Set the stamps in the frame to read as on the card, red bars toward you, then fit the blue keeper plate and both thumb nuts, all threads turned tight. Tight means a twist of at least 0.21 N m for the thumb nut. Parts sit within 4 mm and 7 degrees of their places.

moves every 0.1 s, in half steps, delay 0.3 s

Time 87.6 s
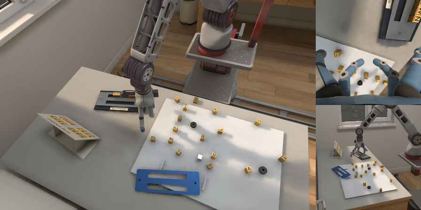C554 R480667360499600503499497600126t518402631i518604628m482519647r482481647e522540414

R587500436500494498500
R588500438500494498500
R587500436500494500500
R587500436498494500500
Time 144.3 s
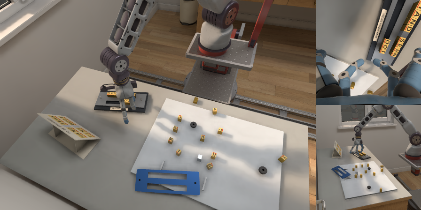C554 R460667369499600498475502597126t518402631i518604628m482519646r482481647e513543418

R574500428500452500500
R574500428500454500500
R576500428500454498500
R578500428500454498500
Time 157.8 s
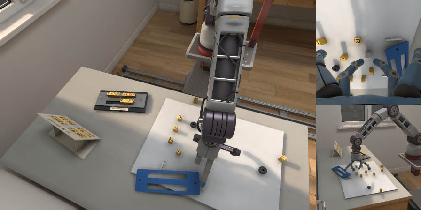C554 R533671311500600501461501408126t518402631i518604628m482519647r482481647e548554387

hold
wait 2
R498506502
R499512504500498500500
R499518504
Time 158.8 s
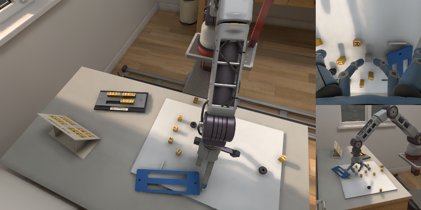C554 R533675311500600500462500407126t518402631i518604628m482519647r482481647e548556385

hold
hold
Rm500491500r500509500
hold
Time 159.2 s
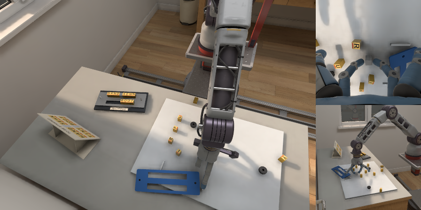C554 R533678311500600500462500407126t518402631i518604628m482519647r482481647e548558384

Rm500491500r500510499
Rm500490499r500511498
Rm500489498r500512497
Rm500488497
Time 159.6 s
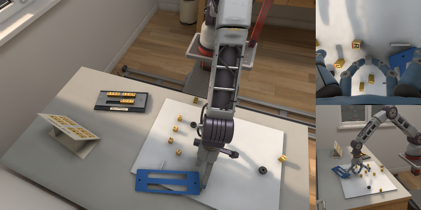C554 R533678311500600500462500407126t518402631i518604628m482515648r482485648e548558384

hold
Rm500489497
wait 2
R500488500
R498470502500502498500
R487448508500512498500
R470438519500524500500
R447456534500544500500
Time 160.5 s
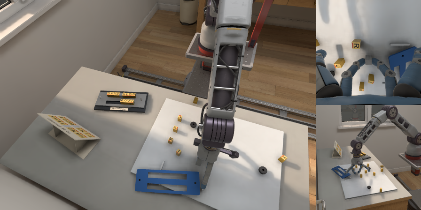C554 R533676311500600500462500407126t518402631i518604628m482515650r482485649e548556385

R426482548500562500500
R413498556500572500500
R412498558500574500500
R412500560500572500500
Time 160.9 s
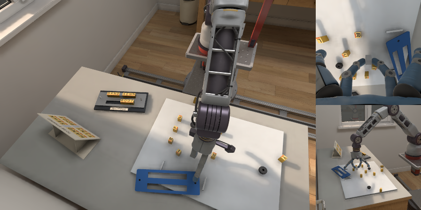C554 R527667315500600500447500415126t518402631i518604628m482515650r482485649e545551391

R412502560500572502500
R410500562500572502500
R410500562502572500500
R411500564500572500500
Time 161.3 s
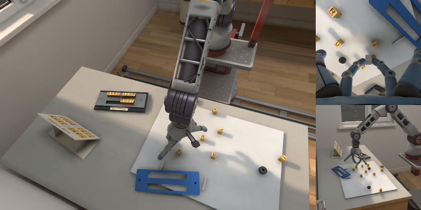C554 R509667327501600500411501454126t518402631i518604628m482515650r482485649e536547397

R411500566500572502500
R411498568500572502500
R411500568500572500500
R411500570500572500500
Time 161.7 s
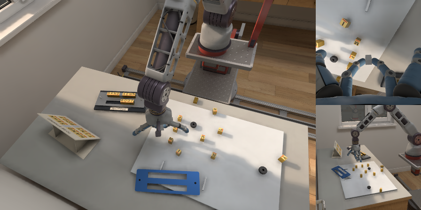C554 R490667340501600499400501505126t518402631i518604628m482515650r482485649e527546404

R411500570502572502500
R414500572502572502500
R414500574500572502500
R414500574500572502500
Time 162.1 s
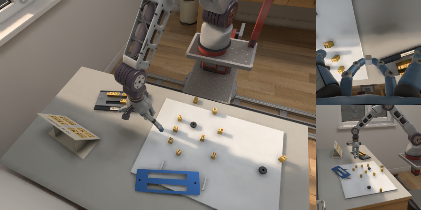C554 R468667356501600499420501560126t518402631i518604628m482515650r482485649e515545413

R416500573500572502500
R420500575500570502500
R424502572500568502500
R438512558500556500500
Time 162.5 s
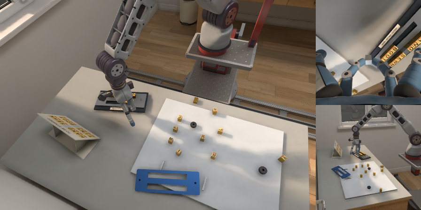C554 R452666369500600499455501589126t518402631i518604628m482515650r482485649e508546419

R456524543500540500500
R477530524502522500500
R491526509
R500516500
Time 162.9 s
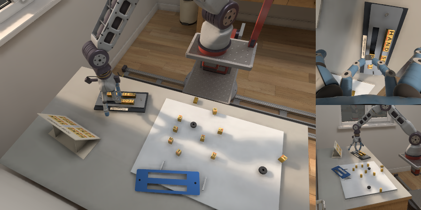C554 R436667383499600499502501600126t518402631i518604628m482515650r482485649e500549426

hold
hold
hold
hold
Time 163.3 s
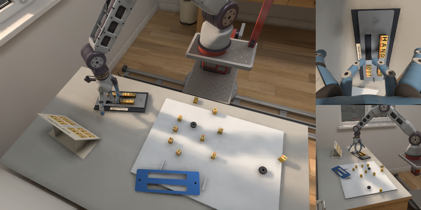C554 R433673387500600499512501599126t518402631i518604628m482515650r482485649e497552426

R498502498502500498500
R496504499505502493500
R496506499505504491500
R500506498
R502506500
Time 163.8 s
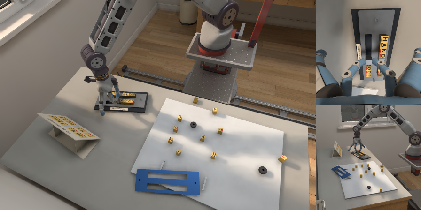C554 R433673386501600500512500599126t518402631i518604628m482515650r482485649e496552426

R502508500
R500510500
R502512500
R504508499
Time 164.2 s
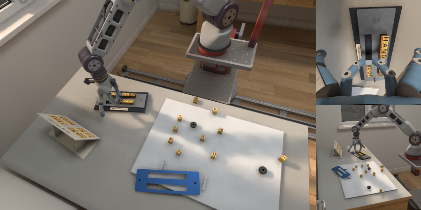C554 R433674386504600502513498599126t518402631i518604628m482515650r482485649e494555424

R506506499
R506502499
hold
hold
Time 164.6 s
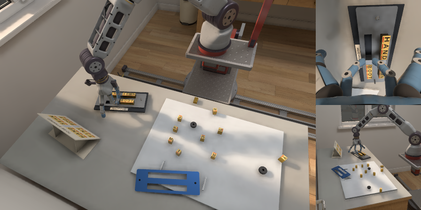C554 R434676386504600502513497599126t518402631i518604628m482515650r482486649e494555424

hold
Rm500503500r500494500
Rm500505500r500491500
Rm500506500r500491500
Rm500503500r500495500
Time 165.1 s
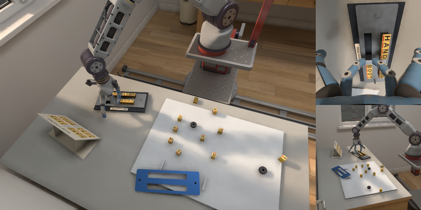C554 R434676386504600502513497599126t518402631i518604628m482515650r482486649e494555424

Rm500500499r500501499
Rm500499498r500503498
hold
Rm500500498
hold
Rm500501499
hold
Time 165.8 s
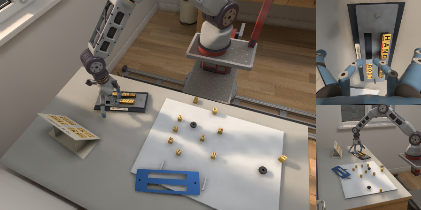C554 R434676386504600502513498599126t518402631i518604628m482519648r482480647e494555424

hold
R500486500
R504470497500498500500
R522456487500484500500
R546456473500468500500
R571470459500452500500
R586488451500444500500
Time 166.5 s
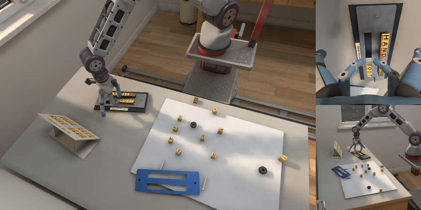C554 R435672386504600502512498599126t518402631i518604628m482520647r482480647e497552425

R595500447500438500500
R597500449500438500500
R597500449500438498500
R599498447498438498500
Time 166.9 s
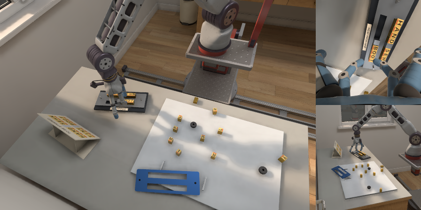C554 R448667378503600503482498598126t518402631i518604628m482520647r482480647e505547422

R599500449498438498500
R600500451500438500500
R600500451500438498500
R602500450498438498500
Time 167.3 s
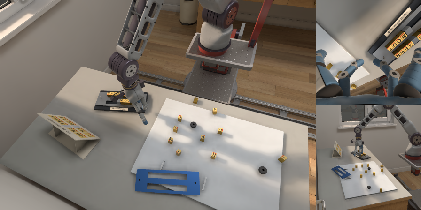C554 R469667368501600504440498580126t518402631i518604628m482520647r482480647e516542417

R602500452498438498500
R602500454500438498500
R602498454500438498500
R603500456500438498500
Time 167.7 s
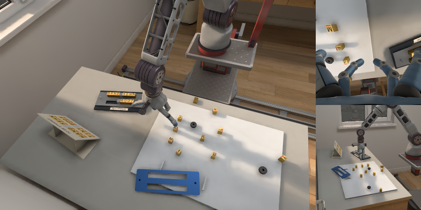C554 R490667357499600503411498546126t518402631i518604628m482520647r482480647e528539412

R603500456498438498500
R603500458498438498500
R603500460500438498500
R601500460500438498500
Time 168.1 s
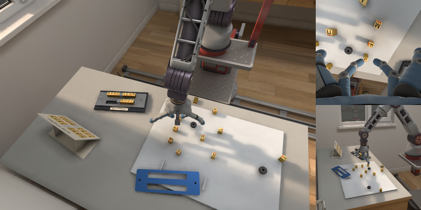C554 R512667348498600503400498502126t518402631i518604628m482520647r482480647e539538408

R601500460500438498500
R601500460500438498500
R600500463500438498500
R600500465500438498500
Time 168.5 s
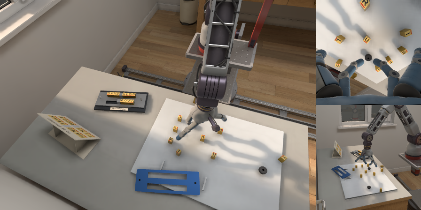C554 R533667340498600501410498457126t518402631i518604628m482520647r482480647e550538404

R600500463500438498500
R598502463502438498500
R596500465502438498500
R596500467500438498500
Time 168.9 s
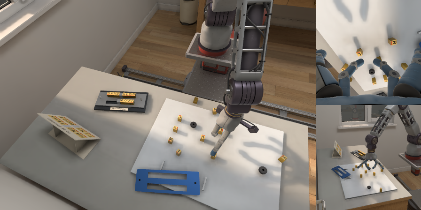C554 R555667332498600500438499422126t518402631i518604628m482520647r482480647e560540400

R596500467499438496500
R594500466500438498500
R592502464500438498500
R592500466502438498500
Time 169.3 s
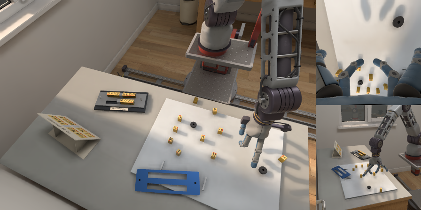C554 R575667325498600500479499402126t518402631i518604628m482520647r482480647e570543396

R590502466502440498500
R584502467500442498500
R569512473500452498500
R550526480500464500500
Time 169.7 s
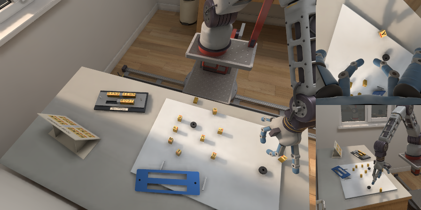C554 R598667317499600500529500404126t518402631i518604628m482520647r482480647e582550391

R527530490500480500500
R510526497
R500516500
hold
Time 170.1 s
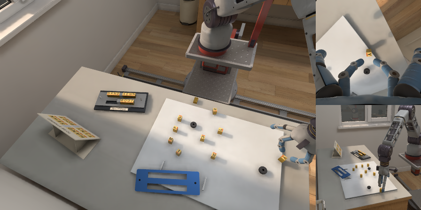C554 R610670313500600500556500417126t518402631i518604628m482520647r482480647e588555388

hold
hold
hold
R497504505
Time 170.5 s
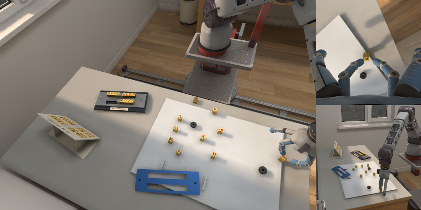C554 R611673312500600500559500419126t518402631i518604628m482520647r482480647e589557386

R495510507
R495516507500498500500
R497520505
R498518502
R500514500
